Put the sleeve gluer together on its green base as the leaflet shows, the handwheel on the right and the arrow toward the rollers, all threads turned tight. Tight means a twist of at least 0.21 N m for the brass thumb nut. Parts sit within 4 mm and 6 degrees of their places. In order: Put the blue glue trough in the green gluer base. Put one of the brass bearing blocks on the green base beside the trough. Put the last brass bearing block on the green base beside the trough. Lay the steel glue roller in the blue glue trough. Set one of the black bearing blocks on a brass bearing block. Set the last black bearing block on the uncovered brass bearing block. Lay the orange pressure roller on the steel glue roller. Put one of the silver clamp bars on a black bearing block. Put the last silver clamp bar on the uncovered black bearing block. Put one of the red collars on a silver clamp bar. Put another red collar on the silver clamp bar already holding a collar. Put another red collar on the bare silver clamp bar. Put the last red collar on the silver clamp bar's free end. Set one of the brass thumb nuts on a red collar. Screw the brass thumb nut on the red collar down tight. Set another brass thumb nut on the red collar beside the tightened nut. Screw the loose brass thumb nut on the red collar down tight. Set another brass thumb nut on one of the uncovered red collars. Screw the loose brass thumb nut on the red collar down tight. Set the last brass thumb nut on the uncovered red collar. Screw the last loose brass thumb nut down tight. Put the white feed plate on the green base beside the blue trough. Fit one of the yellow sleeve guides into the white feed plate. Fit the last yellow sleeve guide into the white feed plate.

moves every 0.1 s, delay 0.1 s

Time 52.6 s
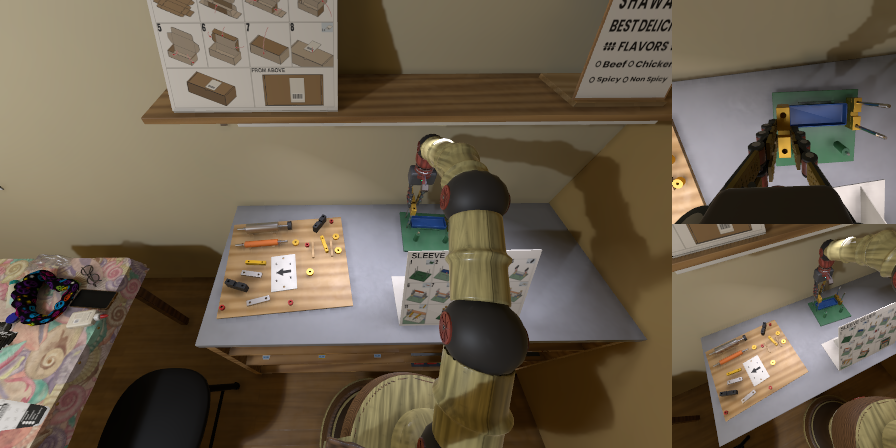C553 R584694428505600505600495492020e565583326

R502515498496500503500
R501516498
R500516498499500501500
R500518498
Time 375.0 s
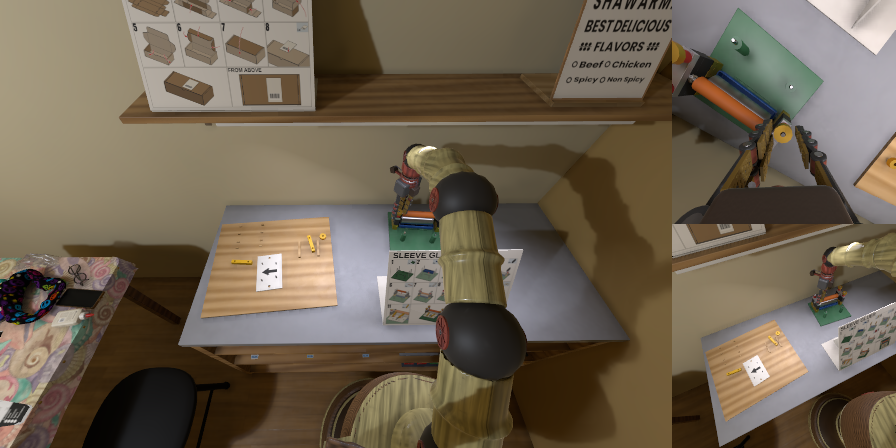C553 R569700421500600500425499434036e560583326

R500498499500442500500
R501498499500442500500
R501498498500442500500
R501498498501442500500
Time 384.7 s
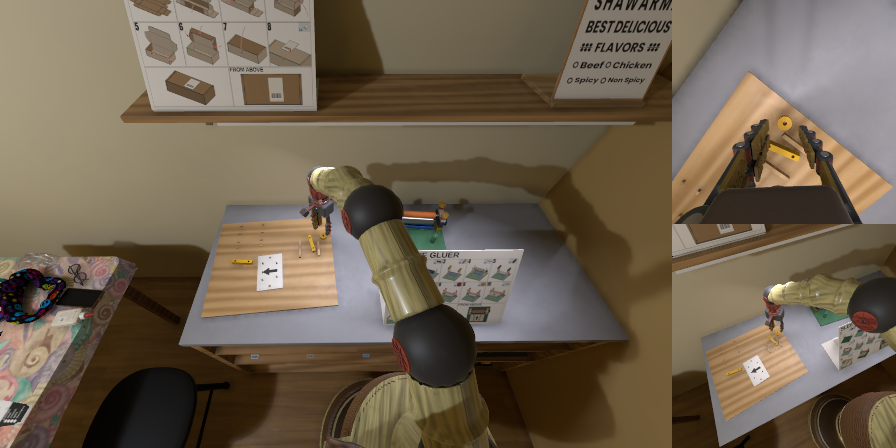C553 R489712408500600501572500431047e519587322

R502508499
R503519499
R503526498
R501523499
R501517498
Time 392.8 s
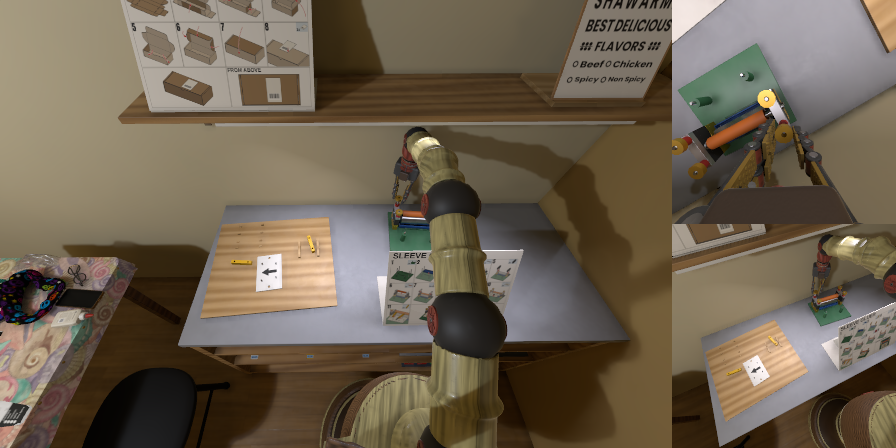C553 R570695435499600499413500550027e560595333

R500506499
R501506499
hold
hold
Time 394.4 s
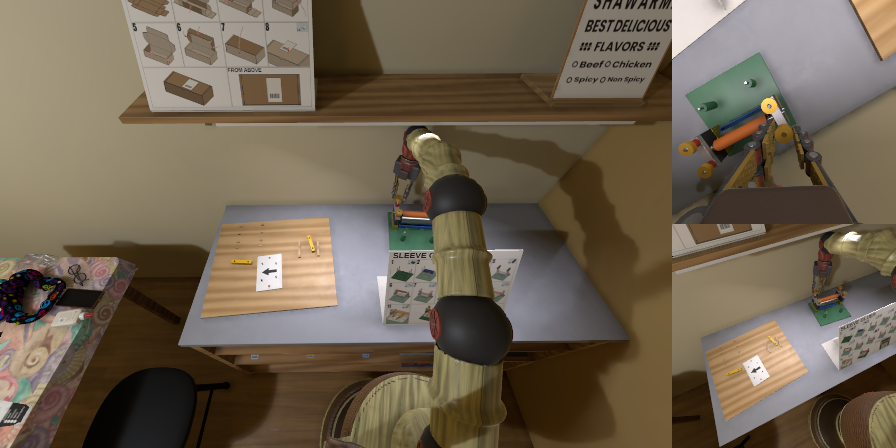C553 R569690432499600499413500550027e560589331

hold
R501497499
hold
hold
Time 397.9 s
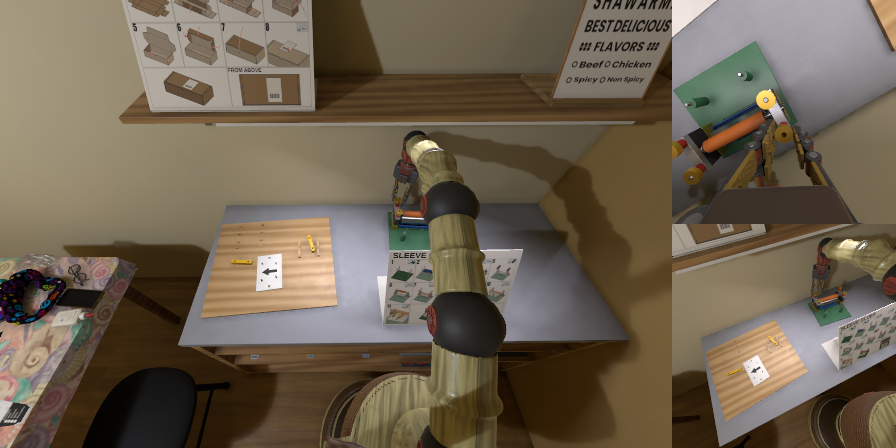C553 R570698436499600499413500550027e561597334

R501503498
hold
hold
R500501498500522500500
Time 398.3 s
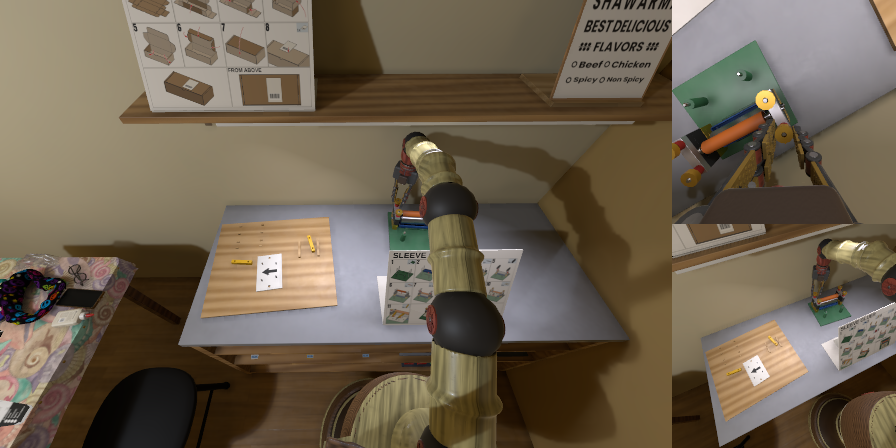C553 R570699436499600499413500550027e561598335

R500501498500544500500
R500501498500556500500
R501501498500556500500
R501501498500557500500
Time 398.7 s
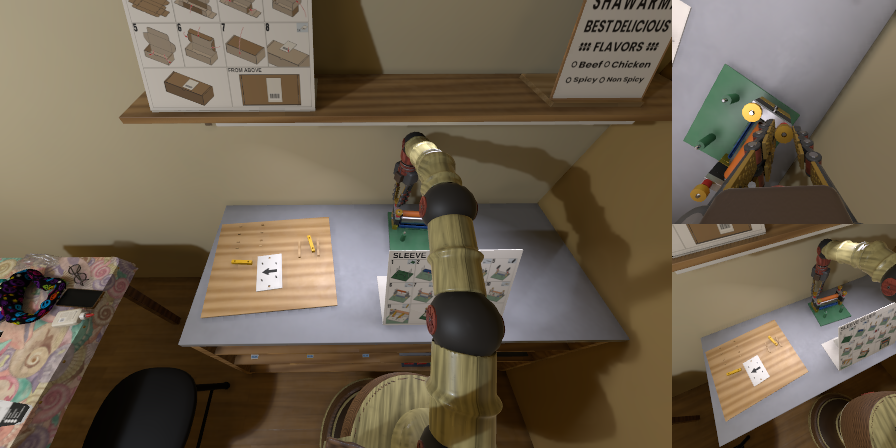C553 R570699436500600500455500589027e560598335

R501501497500557501500
R501501497500557501500
R501501497500557501500
R501501497499557500500
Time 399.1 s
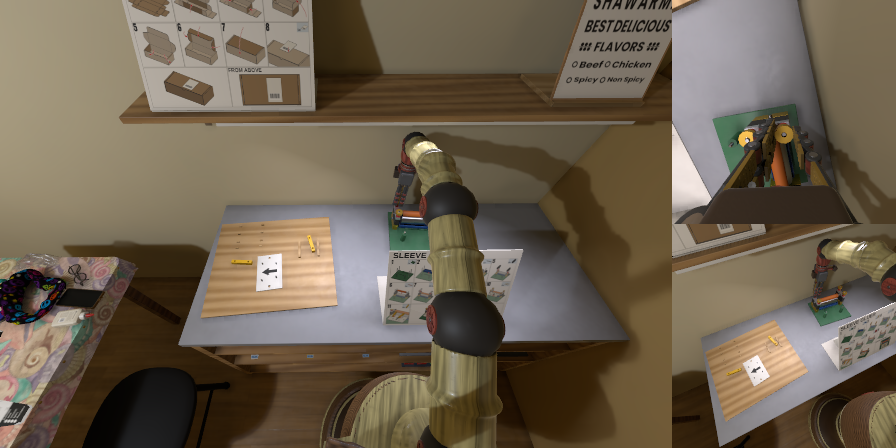C553 R570699436500600500531500595027e561598335

R501501496499557501500
R501501496500557501500
R501501496500557501500
R500501496499557501500
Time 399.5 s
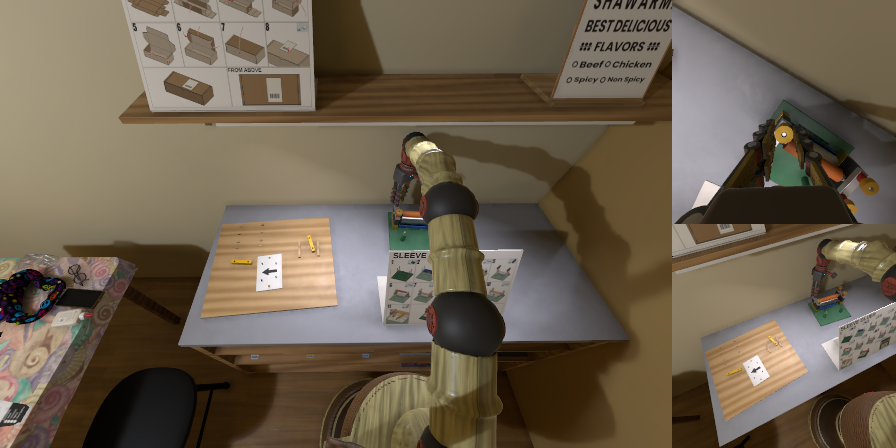C553 R570699436500600500590500544027e561597334

R500501496499557501500
R500501496499557501500
R500501496499557501500
R500501496500557501500
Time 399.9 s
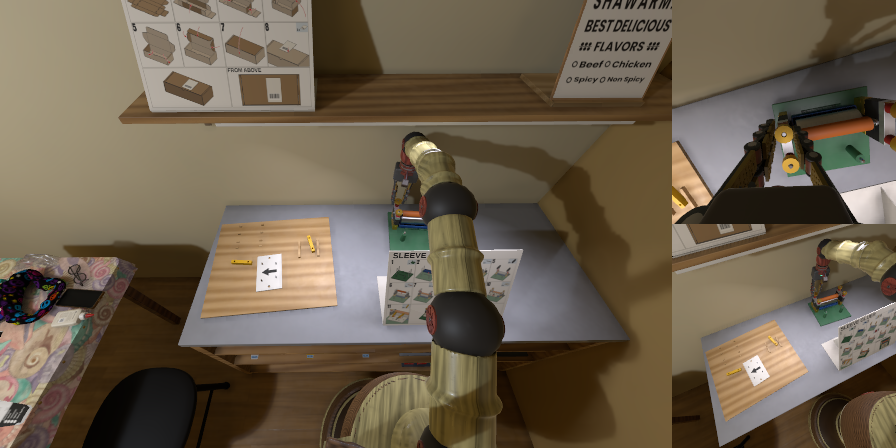C553 R570699436500600500595500468027e560598334

R499500496500557501500
R499500496500557502500
R499500496500556502500
R499500496500556502500
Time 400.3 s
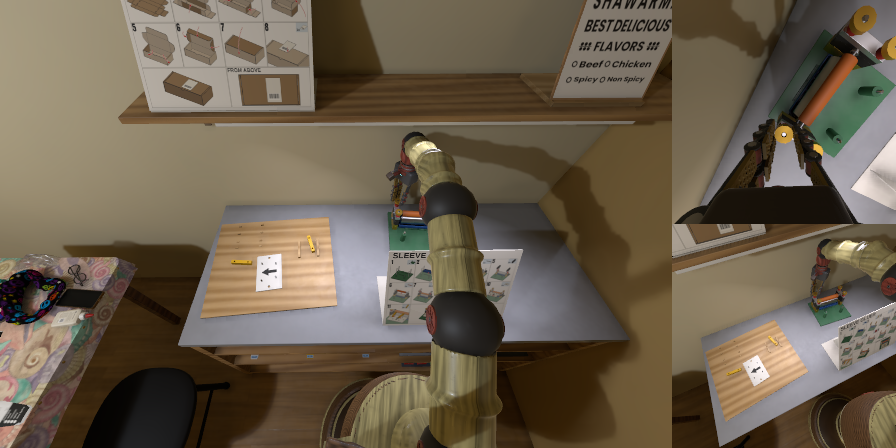C553 R570699436500600500543500410027e560598334

R499500496500557501500
R499500497500557501500
R499500497500557501500
R499500497500557501500
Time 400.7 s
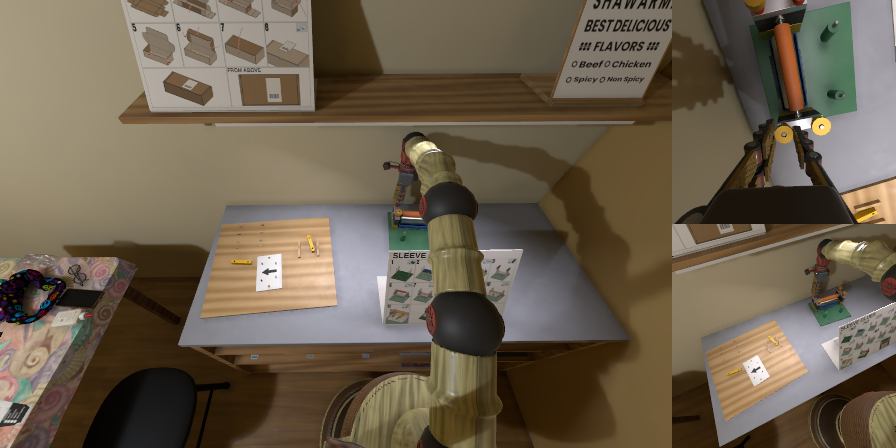C553 R570699436500600499467499406027e560598335

R499500497500554501500
R499500497500535501500
hold
R499500498500503501500
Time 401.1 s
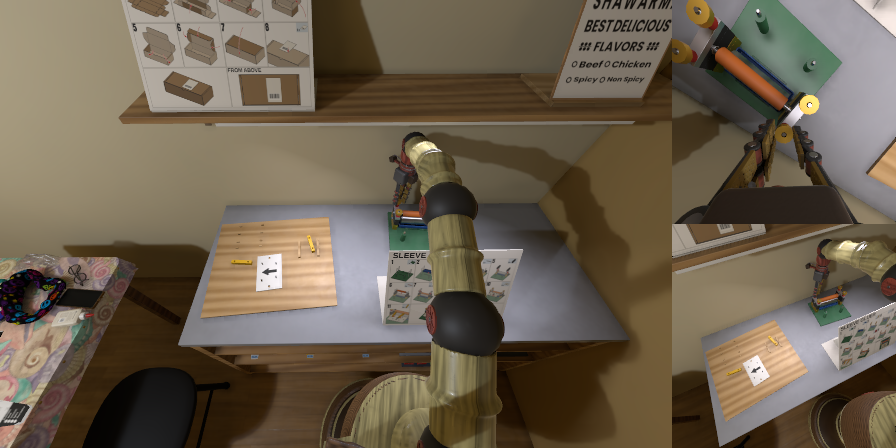C553 R570699436500600499419500441027e560598335

hold
hold
R499500498501500501510
R499500498501500501509
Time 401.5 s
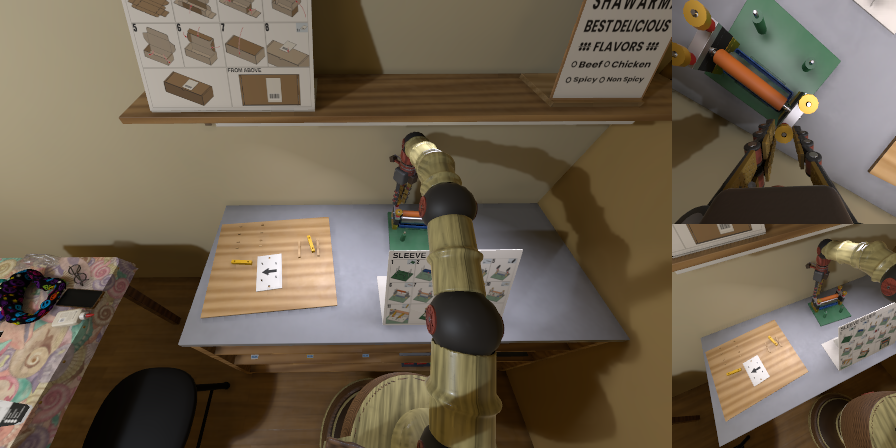C553 R570699436500600499419500442027e560598335

hold
hold
hold
hold
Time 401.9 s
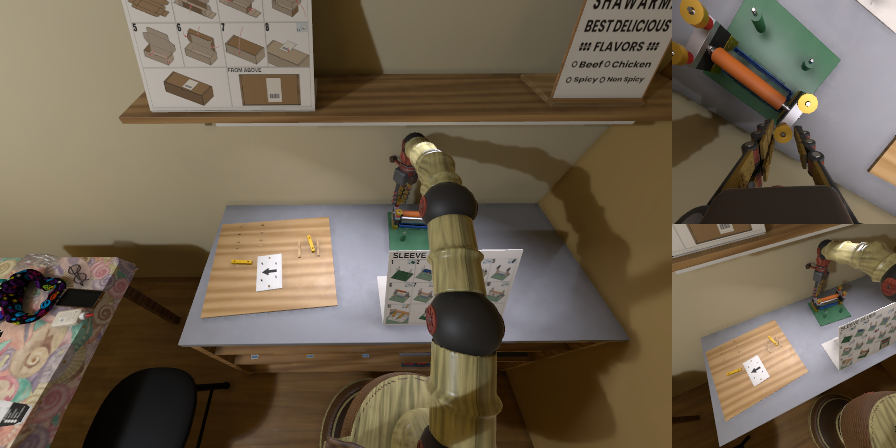C553 R570700436500600499419499442035e560598335

R501497498500496500500
R501498497500478500500
R501498498500458500500
R501498498500447500500
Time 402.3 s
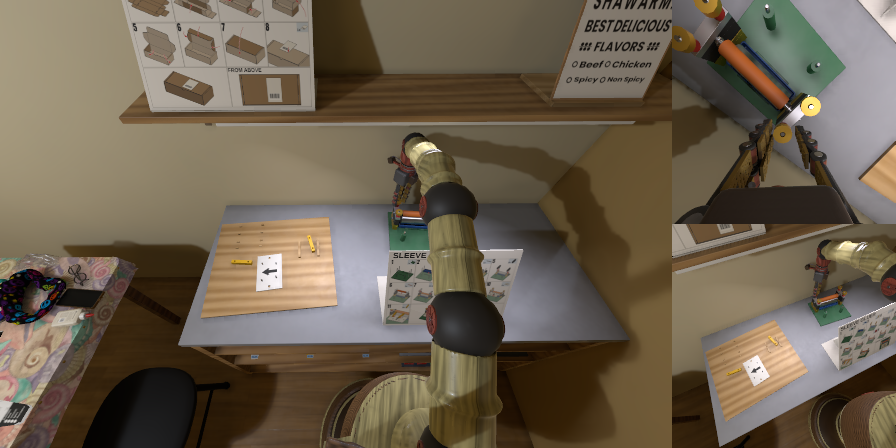C553 R570700436500600499432499427036e560598335

R501498498500445500500
R501498498500445500500
R501498498501444500500
R500498498501444500500
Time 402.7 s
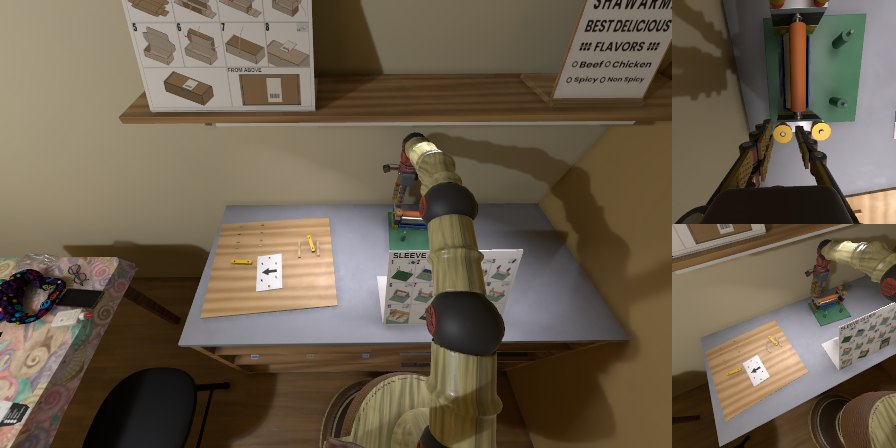C553 R570699436500600499502499400036e561598335

R500498498500444500500
R500498498500444500500
R501498499500444500500
R501499498501445500500
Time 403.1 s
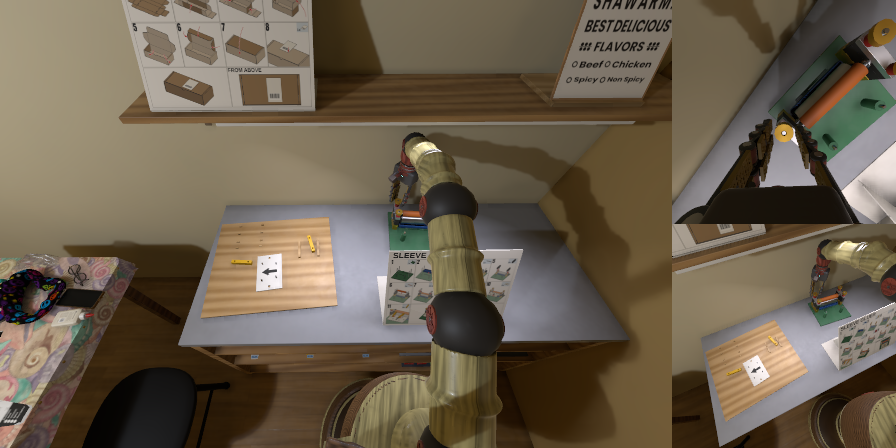C553 R570699436499600499573500431036e561598335

R501498498501445500500
R501498497500444499500
R501497498500444499500
R500498499500444500500
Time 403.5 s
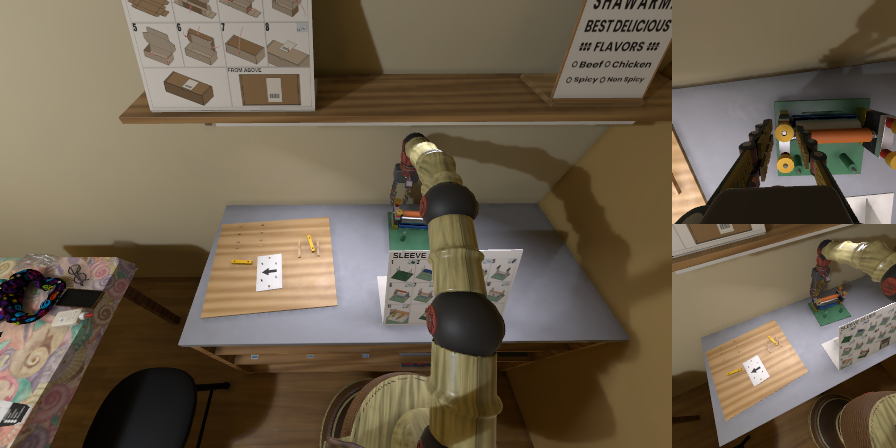C553 R570699436500600499600500503036e561598335

R501498499500445500500
R501499498501445500500
R501498497501444500500
R500498497500444500500
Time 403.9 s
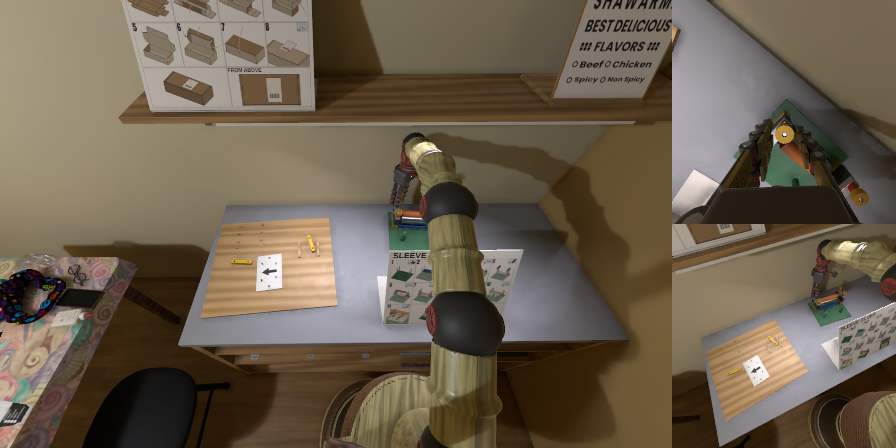C553 R570700436499600500569501572036e561598335

R500497498500444500500
R500499499500444500500
R501498499501444500500
R501498498501445500500
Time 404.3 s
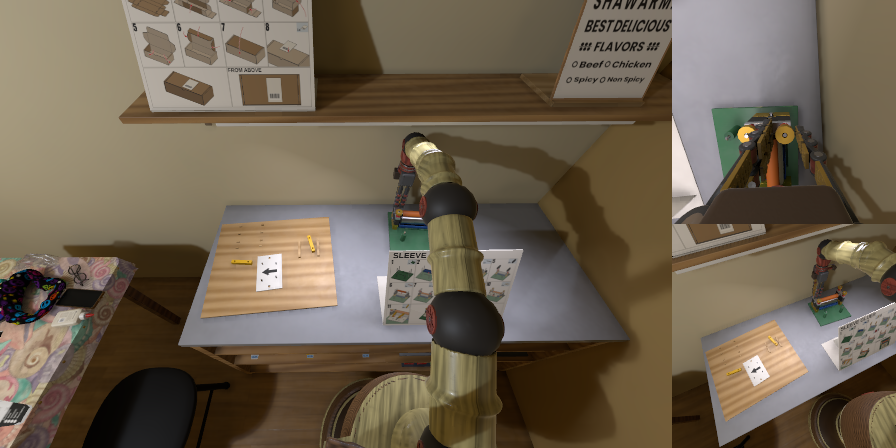C553 R570700436499600499497501600036e561598335

R501498497501448500500
R501498498500466500500
R501498498500486500500
hold
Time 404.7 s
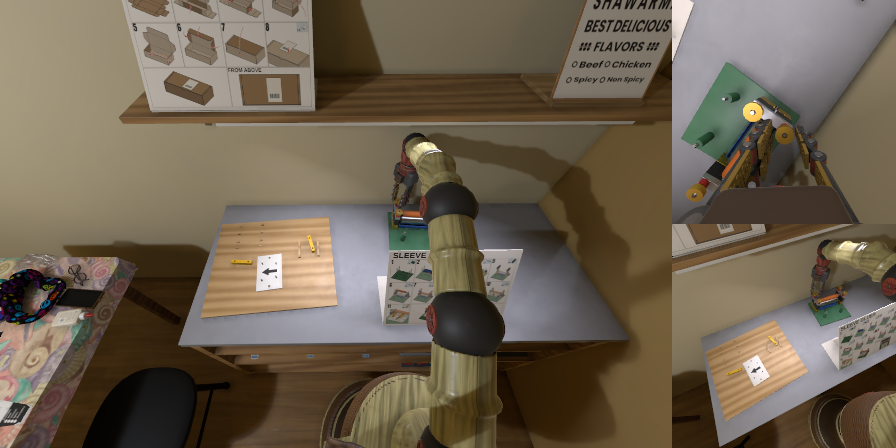C553 R570699436499600499442500581036e561598335

R500498498500500500464
hold
hold
hold
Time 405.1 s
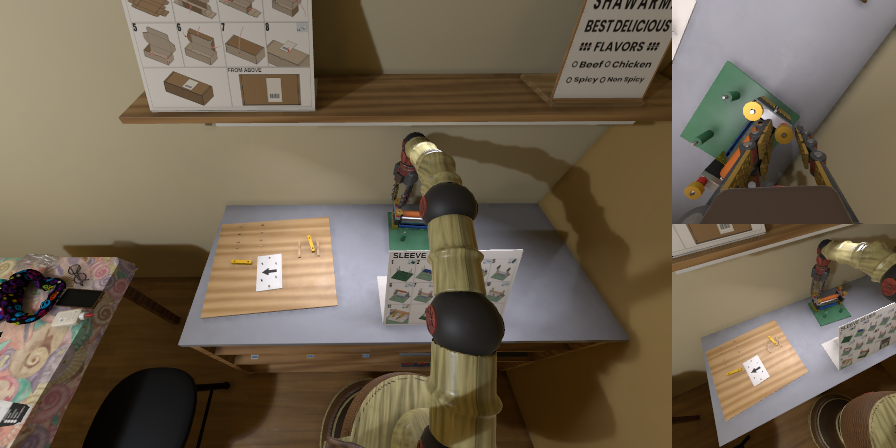C553 R570699436499600499441500581034e561598335

hold
hold
hold
hold
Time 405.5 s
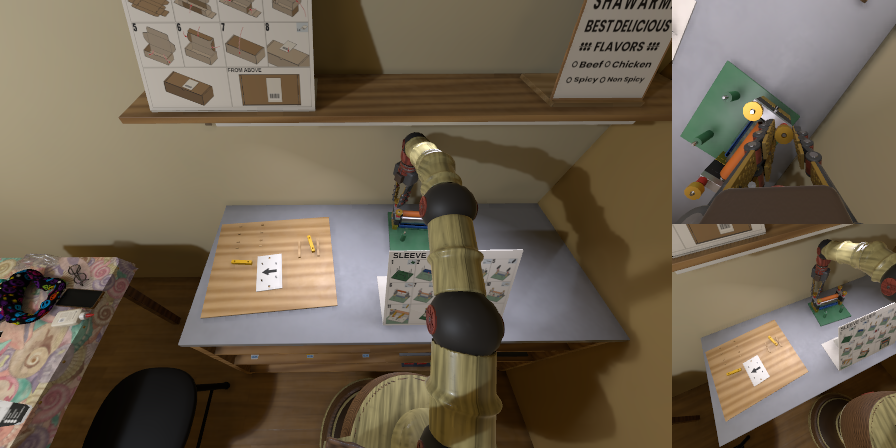C553 R570699436499600499441500581027e561598335

R501499498500504500500
R501499498500522500500
R501499498500542500500
R501499498500553500500
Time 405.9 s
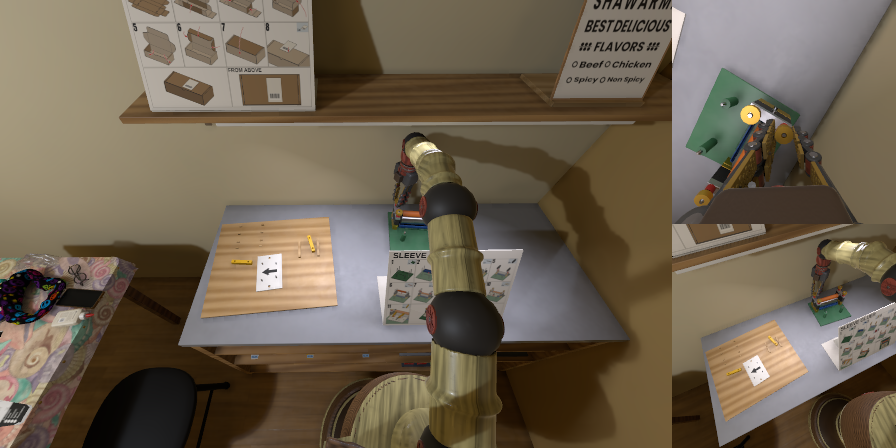C553 R570699436499600499458500591027e561598335

R501499497500556500500
R501499497500556500500
R501499497500556500500
R501499496500556500500
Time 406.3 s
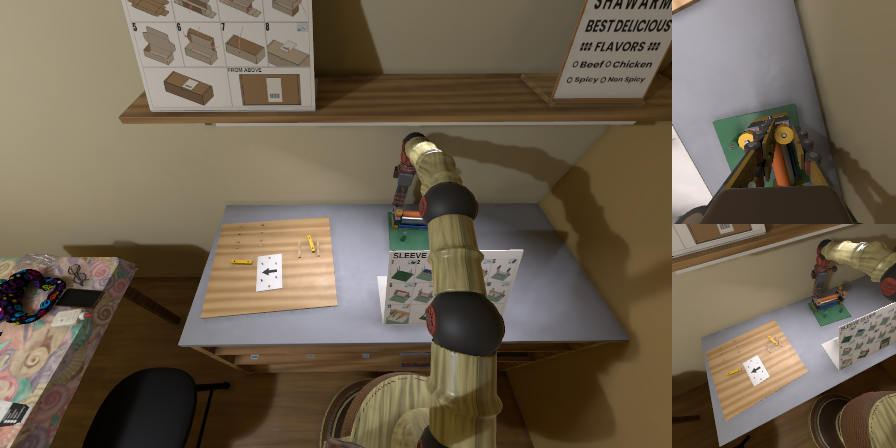C553 R570699436500600500534500594027e561598334

R501499496500556501500
R501499496500555501500
R501499496500555501500
R501499495499556501500
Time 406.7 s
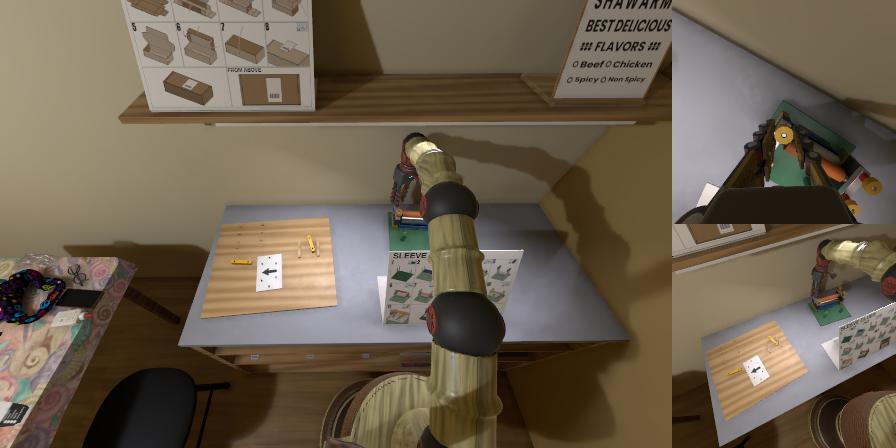C553 R570699436500600500591500543027e561597334

R500499495499556501500
R500499495499556501500
R500499495499556501500
R499499495499556501500
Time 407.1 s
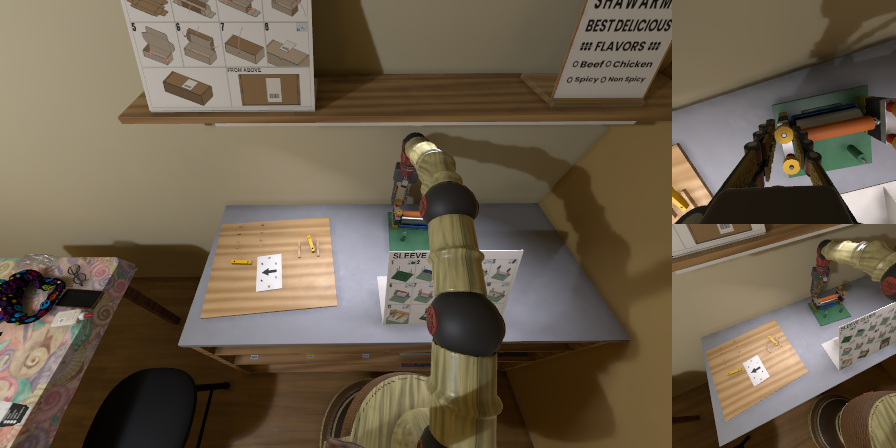C553 R570699436500600500594500466027e560597334

R499499495499556501500
R499499495500556502500
R499499496500556502500
R499499496500556502500
